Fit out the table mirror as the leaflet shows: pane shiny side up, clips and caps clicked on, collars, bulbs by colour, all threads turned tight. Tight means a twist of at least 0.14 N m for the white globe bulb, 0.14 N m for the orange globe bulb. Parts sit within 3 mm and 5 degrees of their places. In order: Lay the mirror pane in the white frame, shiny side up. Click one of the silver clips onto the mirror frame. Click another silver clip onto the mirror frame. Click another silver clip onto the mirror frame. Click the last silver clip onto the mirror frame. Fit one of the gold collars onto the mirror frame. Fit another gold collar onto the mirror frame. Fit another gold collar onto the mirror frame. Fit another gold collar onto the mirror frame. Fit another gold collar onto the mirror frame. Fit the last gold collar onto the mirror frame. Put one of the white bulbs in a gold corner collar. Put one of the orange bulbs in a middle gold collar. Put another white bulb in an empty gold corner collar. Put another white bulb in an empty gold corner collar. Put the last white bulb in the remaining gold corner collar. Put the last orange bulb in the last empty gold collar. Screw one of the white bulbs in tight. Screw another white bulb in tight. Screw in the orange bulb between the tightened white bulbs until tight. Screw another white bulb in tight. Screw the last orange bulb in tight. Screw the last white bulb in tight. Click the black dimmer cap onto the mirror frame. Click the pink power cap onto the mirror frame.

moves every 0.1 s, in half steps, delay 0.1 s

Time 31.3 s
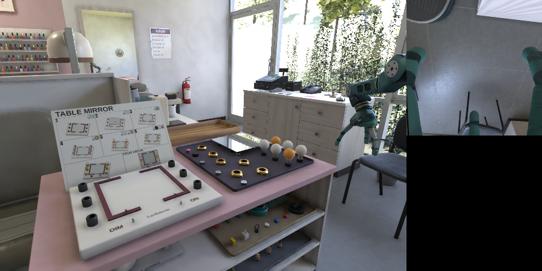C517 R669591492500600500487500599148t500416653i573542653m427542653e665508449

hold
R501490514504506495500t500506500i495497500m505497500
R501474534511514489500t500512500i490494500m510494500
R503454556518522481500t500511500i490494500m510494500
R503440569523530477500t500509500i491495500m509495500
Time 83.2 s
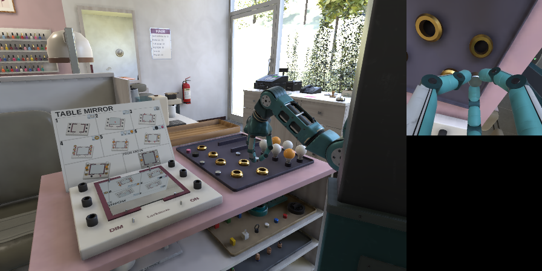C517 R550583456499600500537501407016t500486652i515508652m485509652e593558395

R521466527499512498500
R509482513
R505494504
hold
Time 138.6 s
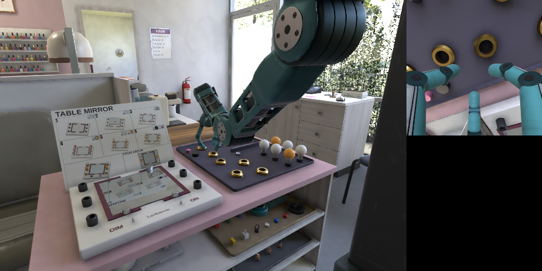C517 R512587490500600500460500408050t500467652i529517653m471516652e525546413

R596504550
R595502552500498500500
R591504547
R574502539
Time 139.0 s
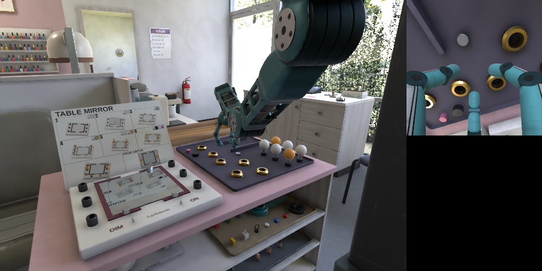C517 R531587500500600499461499408050t500467652i529517653m471516652e534541420

R554502527
R528500516503500499500
hold
hold
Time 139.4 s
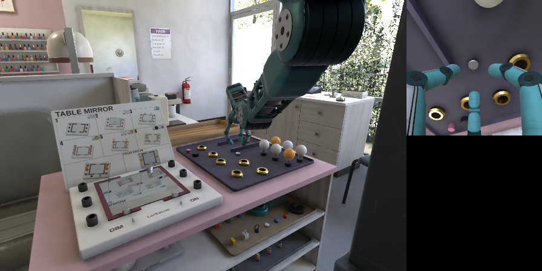C517 R538588504500600500461500408050t500467652i529517653m471516652e538538423

hold
R500518500t500504500i495497500m504498500
R500536500
R500546500t500504500i495497500m504498500
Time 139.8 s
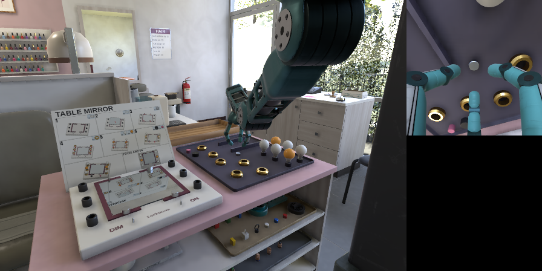C517 R538590504500600500461500408046t500469652i527516653m473516652e538539422

R499544502t500504501i495497500m504498500
R500538500t500504501i495497500m504498500
R500528500t500504500i495497500m504498500
R500522500t500506500i495497500m504498500
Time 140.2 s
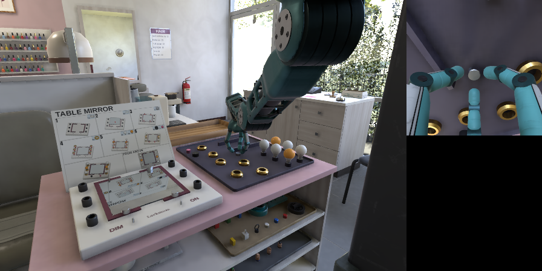C517 R538598504500600500461500408035t500474653i521512653m477513652e538539422

R500518500t500506500i495497500m504498500
R500510500t500505500i495497500m504498500
Rt500506500i495497500m504498500
R500500500t500506500i495497500m504498500
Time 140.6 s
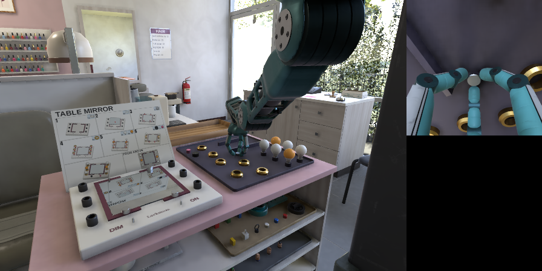C517 R538601504500600500461500408021t500481653i515509653m482510652e538539422

Rt500506500i495497500m504497500
Rt500503498i495497497m503498498
Rt500507496i489494494m510494495
Rt500512493i484491489m516491491
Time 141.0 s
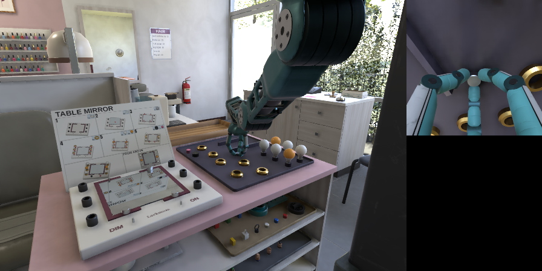C517 R538601504500600500461500408018t500483653i513508653m483510653e538539422

Rt500514493i483490490m517490491
Ri484491490m516491491
hold
R500494500
R500472500
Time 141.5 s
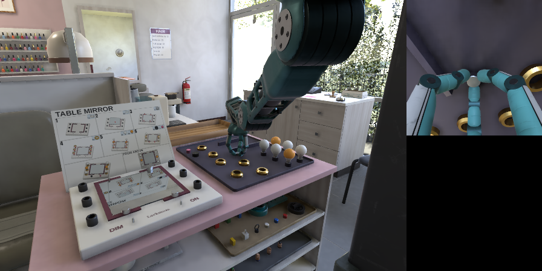C517 R538601504500600500461500408016t500484652i512507652m484509652e538539422

R493450496
R465446481500494500500
R434456463500486500500
R411472450498482499500
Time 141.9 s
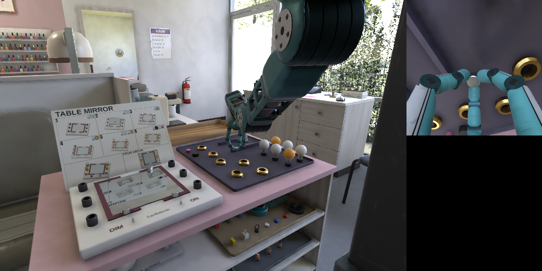C517 R534592502500600500464500407016t500484652i512507652m484509652e535543419

R404484446498480499500
R401490444498480499500
R403492445499480502500
R404490446499480502500
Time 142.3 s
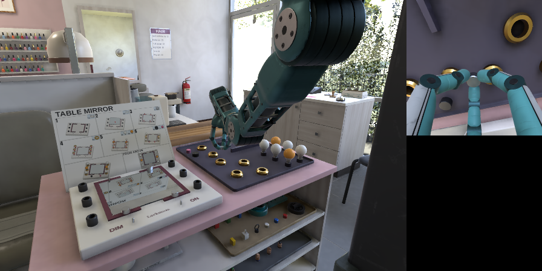C517 R517589492501600500475501403016t500484652i512507652m484509652e529548413

R403490445499480502500
R400490445500480500500
R402492446498480499500
R402490446497480501500
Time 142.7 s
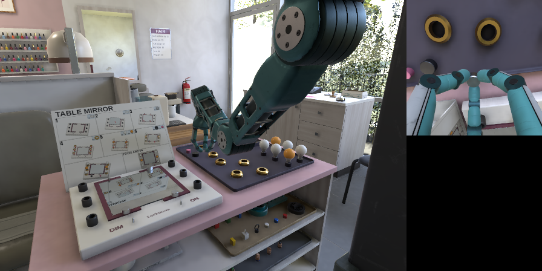C517 R494587479501600501491501400016t500484652i512507652m484509652e518552405

R403490445499480502500
R403488445500480500500
R403490445500480500500
R403490445499480502500i485492491m516490490
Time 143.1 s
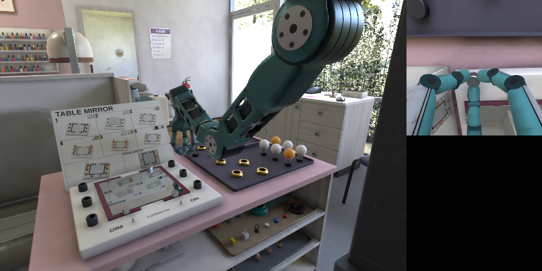C517 R474585468501600500506500400016t500484652i512507652m484509652e509551400

R403492445499480502500
R404490446500480500500
R402488446500480500500m515490491
R402488446499482502500
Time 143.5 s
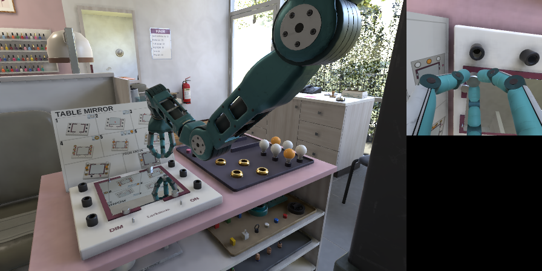C517 R454583457501600501520500402016t500484652i512507652m484509652e500548395

R403490445499482502500
R404490446500480500500
R403490445500480500500m515490491
R403490445499480502500m515490491
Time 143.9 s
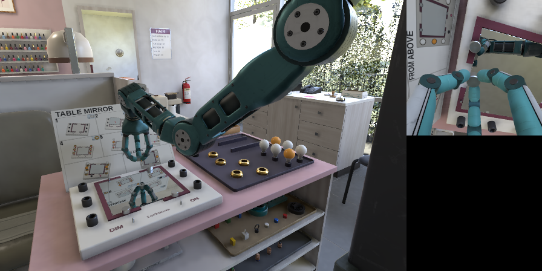C517 R434581445501600500533500406016t500484652i512507652m484509652e489541391

R408490448499482502500m515490491
R425490458500484500500m515490491
R447492471502488501500m515490491
R472496484m515490491
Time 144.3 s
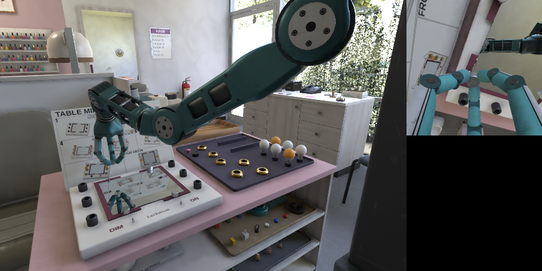C517 R418579436501600500543499410016t500484652i512507652m484509652e482534389

Rm515489491
R500500500499500502500m515489491
Rm515489491
Rm515489491
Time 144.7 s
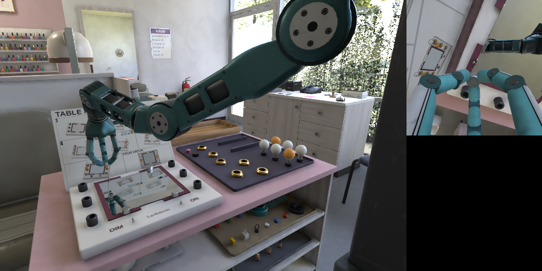C517 R415579434500600500546500411016t500484652i512507652m484509652e480532388

Rm515489491
Rm515489491
R501508503m515489491
R502524504i485492492m515489491
R502536504m515489491
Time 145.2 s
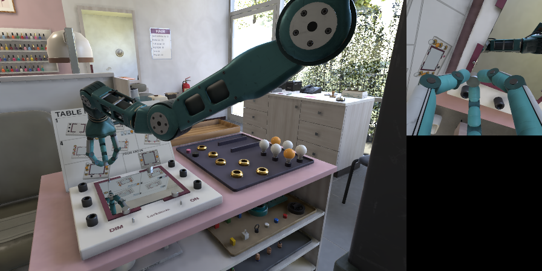C517 R414579434500600500546500411016t500484652i512507652m484509652e480532388

R503540502m515489491
R501536503m515489491
R502534501m515489491
R500528500m515489491
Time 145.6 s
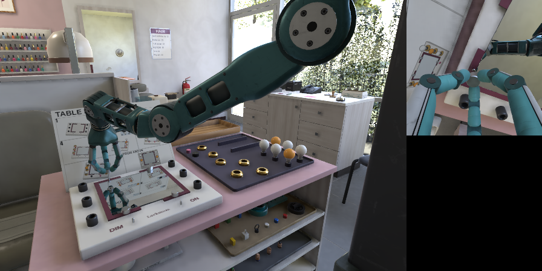C517 R415588435500600500546500411016t500484652i513507652m484509652e481534388

R501526498m515489491
R500520500m515489491
R500518500m515489491
R500512500m515489491
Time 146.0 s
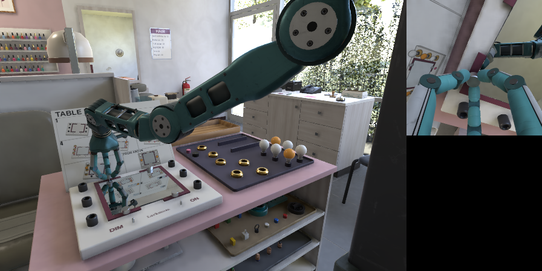C517 R415593435500600500546500411016t500484652i513507652m484509652e481534388

Rm515489491
Rm515489491
R500500500m515489491
Rm515489491
R499502502m515489491
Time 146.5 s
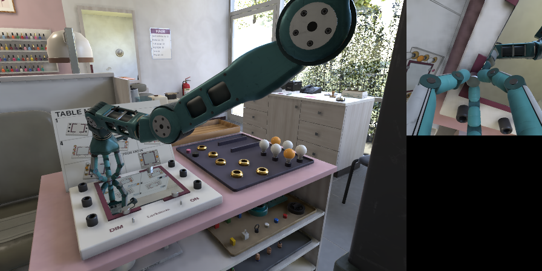C517 R415594435500600500546500411016t500484652i513507652m484509652e481534388

R500508500m515489491
R500512500m515489491
R500516500m515489491
R500518500m515489491
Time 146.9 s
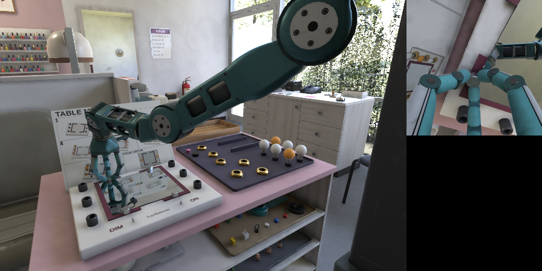C517 R415594435500600500546501411016t500484652i513507652m484509652e481533388

R500520500m515489491
R500522500m514489491
Rm514489492
R500518500m514489491
R500510500m514489491
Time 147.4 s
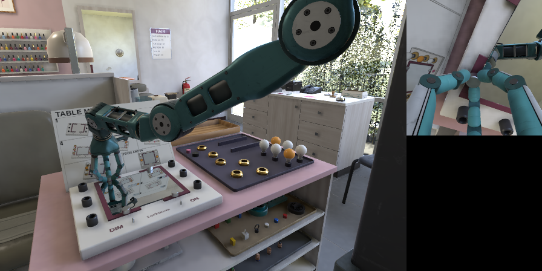C517 R415594435500600501546501411016t500484652i512507652m484509651e481533388

R500504500m514489491
R500498500m514489492
R500494500m514489492
Rm514489492
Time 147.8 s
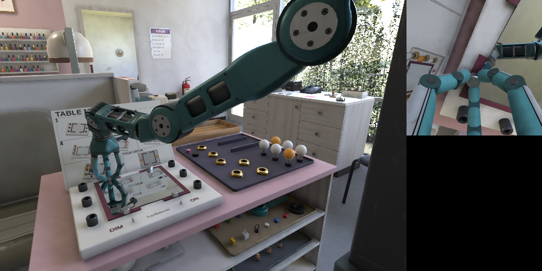C517 R415594435500600500546500411016t500484652i513507652m484509651e481534388

Rm515489491
Rm515488491
Rm515489491
Rm514489491
R498500499m514489491
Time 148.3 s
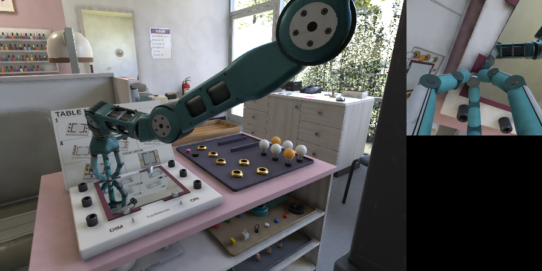C517 R415593435500600500546500411016t500484652i513507652m484509651e481534388

R497502498m514489491
Rm514489492
Ri485491491m514489492
R498500499m514489492
Rm514489492
Rm514489492
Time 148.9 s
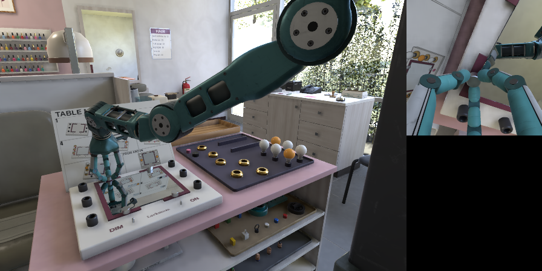C517 R415594435500600500546500411016t500484652i513507652m484509651e481534388

Rt500507497i492495496m507494496
Rt500501500i499500500m501500500
Rt500499500i501500500m499500500
Rt500498500i501501500m499501500
Rt500498499i501501499m498501499
Rt500498499i502501499m498501499
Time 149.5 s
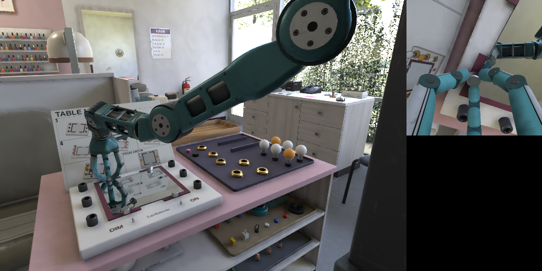C517 R415594435500600500546500411021t500482653i515509653m483510652e481534388

Rt500495500i507504499m495503500
Ri508504499m496502501
Ri505503500m498501501
Rt500498500i501501501
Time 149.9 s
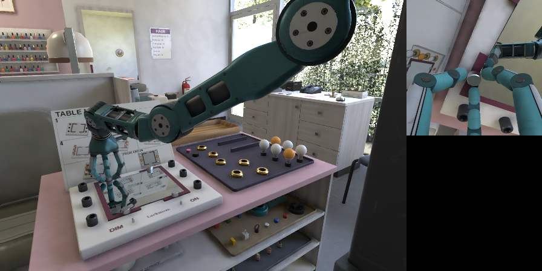C517 R415594435500600500546500411032t500477652i521512652m479512652e481534388

hold
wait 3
R500496500
R500494500
R500488500
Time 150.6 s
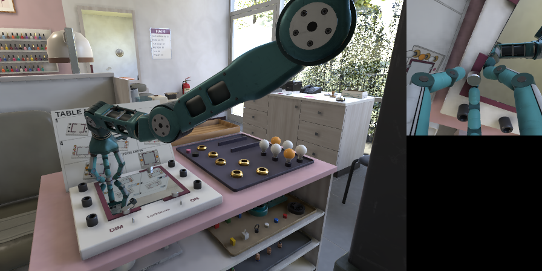C517 R415593435500600500546500411033t500475652i521512653m479512652e481534388

R500482500
R500482500
R500490500
hold
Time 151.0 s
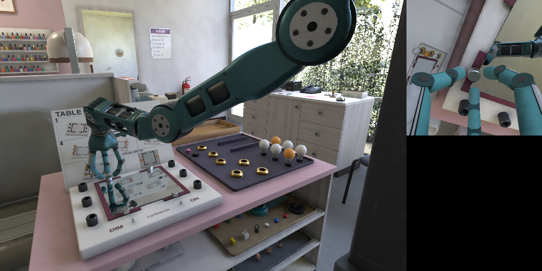C517 R415590435500600500546500411033t500475652i521512653m479512652e481533388

hold
Rt500503500i497498499m502499500
Rt500505500i495497499m504498500
Ri495497500
Rt500505500i496498500m504498500
Rt500505500i496498500m504498500
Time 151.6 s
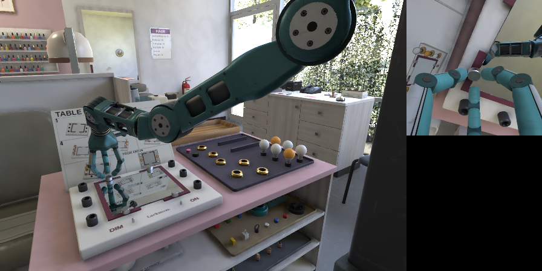C517 R415590435500600500546500411025t500480652i517510652m482511652e481533388

Rt500505500i496497500m504498500
Rt500505500i496498500m504498500
Rt500505500i496498500m504498500
Rt500505500i496497500m504498500
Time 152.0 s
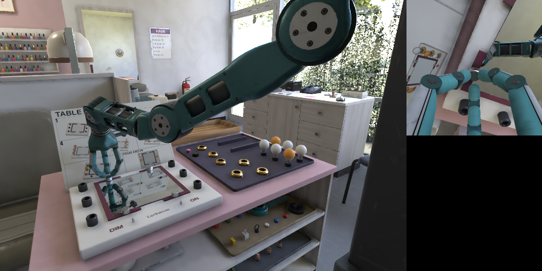C517 R415590435500600500546500411013t500486652i513507653m486508652e481533388

Rt500505500i496497500m504498500
Rt500505500i495497500m504498500
Rt500505500i495497500m504498500
Rt500504500i495497500m504498500
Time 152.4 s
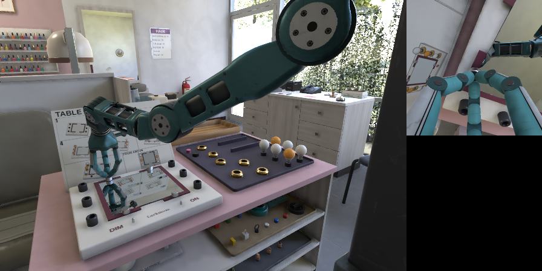C517 R415590435500600500546500411004t500492653i509505653m490506652e481533388

Rm504497500
Ri497498498m502499499
Rt500506497i492496496m506497497
hold
Rt500506497
R500502500t500506497
R500508500
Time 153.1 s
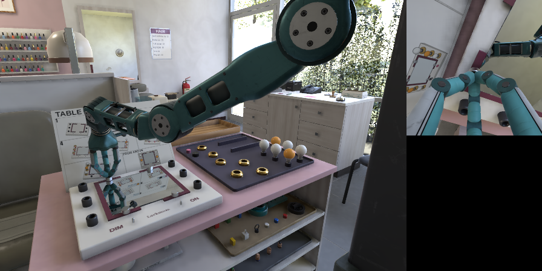C517 R415590435500600500546500411000t500493653i507504654m492504653e481533388

R500512500
R500516500
R500518500t500508496i491495494m508495495
R500518500t500513493i484491490m514492491
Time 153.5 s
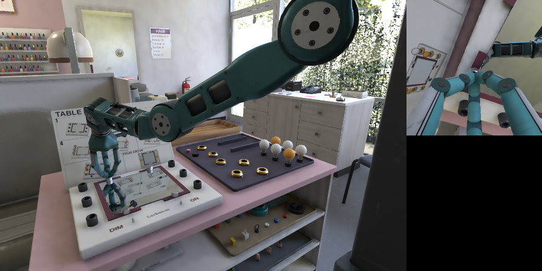C517 R415591435500600500546501411000t500493653i506504653m493504653e480533388

Rt500516491i481489487m517490488
hold
R500512500
R498504499
R498498499
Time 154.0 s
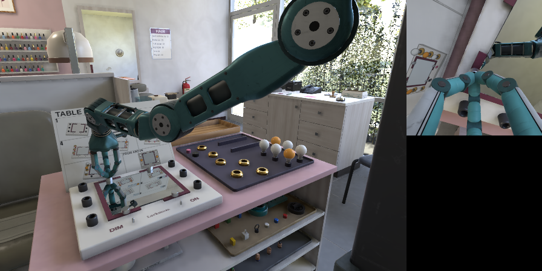C517 R415591435500600500546500411000t500494653i506503653m494504652e481533388

R498494499
R500492500
hold
hold
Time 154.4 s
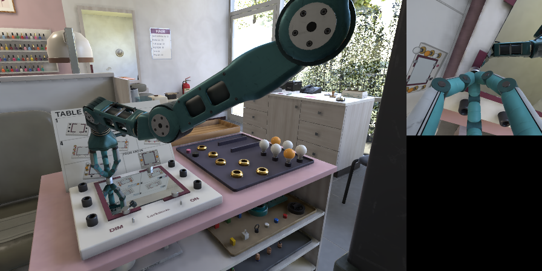C517 R414590435500600500546500411000t500494653i506503653m494504652e481533388

hold
Rt500515492m516491490
Rt500507495i489494492m509495493
Rt500493498i504502497m496502498
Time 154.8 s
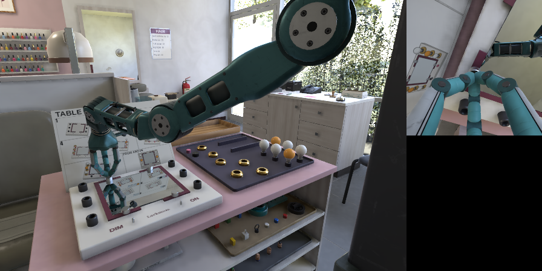C517 R414590435500600500546500411000t500494653i506503653m493504652e481533388

Rt500482499i515508499m486508500
Rt500482500i515509500m485508501
Rt500488501
hold
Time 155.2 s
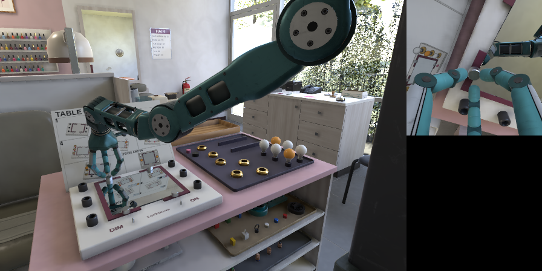C517 R415590435500600500546500411030t500476652i520511652m480511652e481533388

Ri502501501m499501501
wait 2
R500510500
R500520500
R500520500
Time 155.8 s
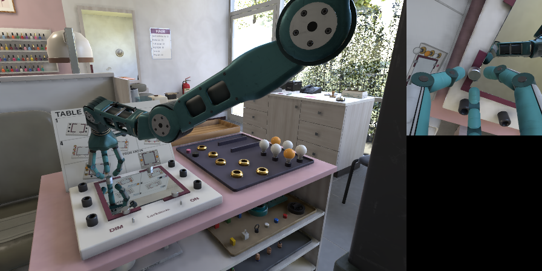C517 R415591435500600500546500411033t500475652i522512653m479512653e481533388

R500514500
R500508500
hold
hold
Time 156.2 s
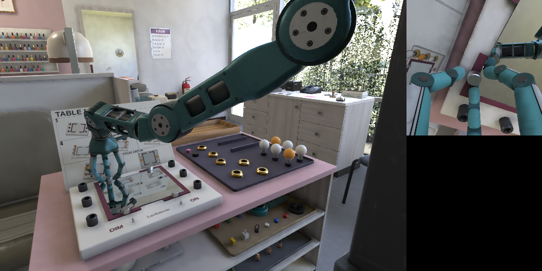C517 R414594435500600500546500411033t500475652i522512653m479512653e481533388

hold
Rt500505500i495497500m505497500
hold
Rt500505500i495497499m505497499
Rt500505500i495497499m505497499
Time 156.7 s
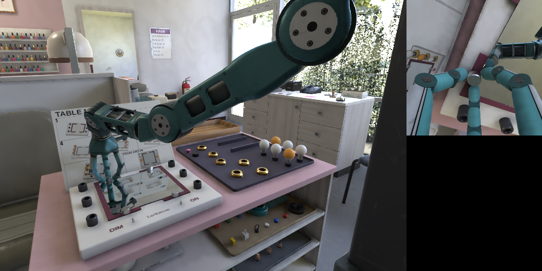C517 R415594435500600500546500411023t500480652i517510653m483510653e481533388

Rt500505500i495497500m505497500
Rt500505500i498499500m501500500
Rt500503499i496498498m504497498
Rt500507496i490494494m511494494
Rt500512493i484491490m517490490
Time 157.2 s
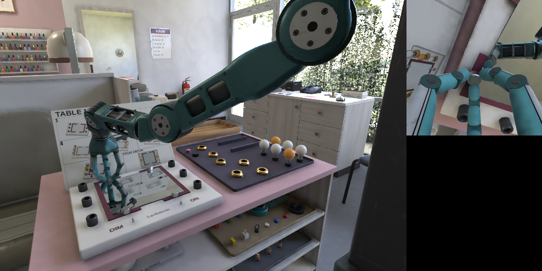C517 R415594435500600500546500411019t500483653i515509653m485509653e481533388

Rt500512493
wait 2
R500496500
R500494500
R500492500
R500490500
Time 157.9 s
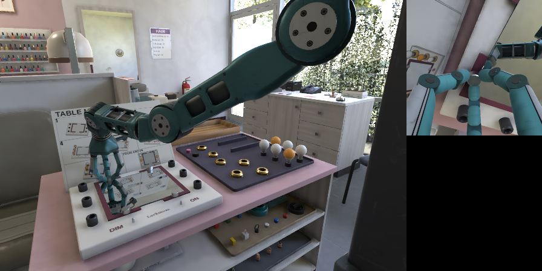C517 R415594435500600500546500411017t500483652i514508652m486508652e481534388

hold
hold
Rt500506497i492496496m508495495
Rt500499500i499500500m501500500
R500492500500502500500i501500500m499500500
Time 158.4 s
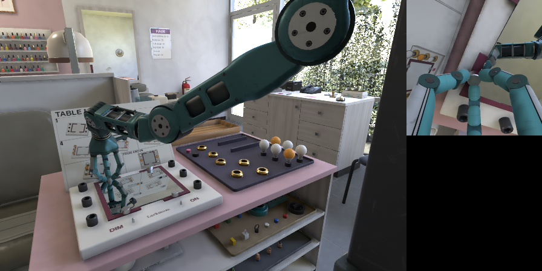C517 R415594435500600500546500411018t500483652i515508652m485508652e481534388

R500494500t500499500i501501500m499501500
R502500501500502500500t500498500i501501499m498501499
Rt500497500i502501499
R502506501500502500500t500491500i507504500m492505500
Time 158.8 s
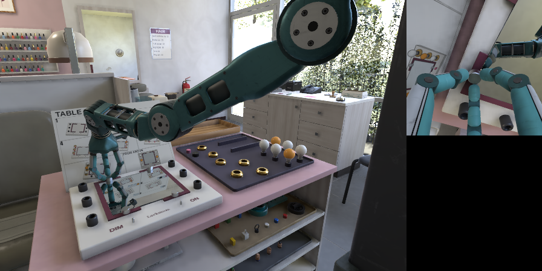C517 R414593435500600500545500410022t500480652i517510652m483510652e480533388

R501500498t500486500i512507500m488507500
R501482498t500482501i516509501m484509501
R501460498t500481500i517510500m483510500
R500438500t500486500i513508500m487508500
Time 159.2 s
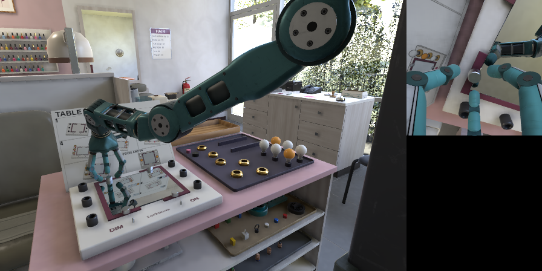C517 R414589435500600500544500410058t500461653i532518652m468518653e480533388

R500430500
R500436500
R501454498
R501476498
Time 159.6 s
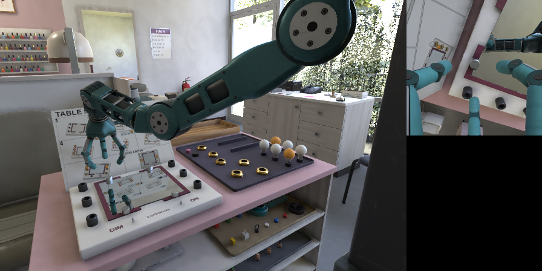C517 R415577435500600500544500410076t500454652i540523652m460523652e480532388

R500490500
hold
hold
hold
Rt500494502i505503502m495503502
